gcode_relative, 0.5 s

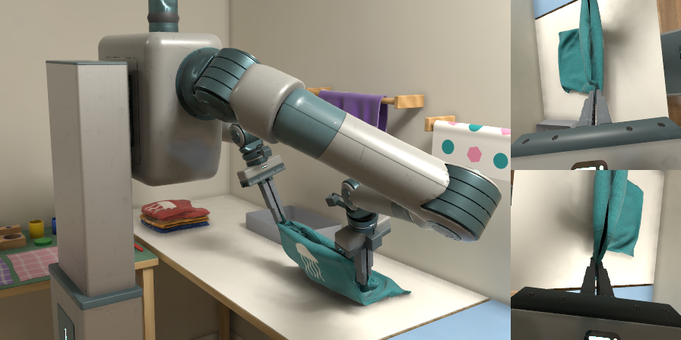R 467 -197 110, 33 26 -91, 94 -5 33, 4. L 461 139 177, 27 -26 -92, -96 -4 -27, 4. Base. Camera -462 -1117 631, 54 81 -20, 83 -55 1

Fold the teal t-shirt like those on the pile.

T1 G91 G1 X-27.0 Y-0.4 Z-22.8 A0.2 B-2.1 C0.0 S3.1
T2 G91 G1 X-36.0 Y-0.6 Z-32.7 A0.0 B0.0 C0.0 S5.4
